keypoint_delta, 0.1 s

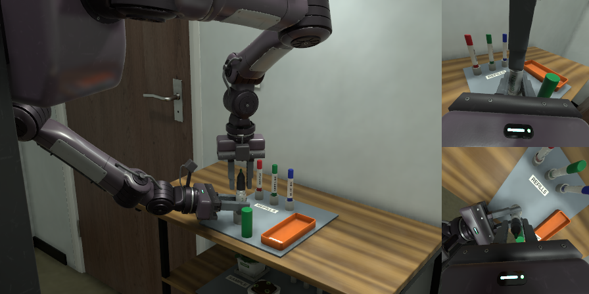R 41 527 1175, 0 100 1, 100 0 8, 31. L 47 581 1176, 96 18 20, 20 0 -98, 23. Base. Camera 639, 0 34 94, 100 1 0

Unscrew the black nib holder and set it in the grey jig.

R500501500505500523497500476 L500500500495500522505500477 B500500500
